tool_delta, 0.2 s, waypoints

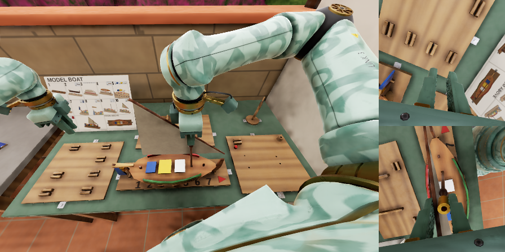R 4 299 219, 2 100 1, 4 1 -100, 22. L -451 369 310, 0 100 0, -25 0 97, 16. Base. Head -24 49. Camera 569, 0 75 66, 100 0 0

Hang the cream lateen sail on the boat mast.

R500500506500500500478 L500500500
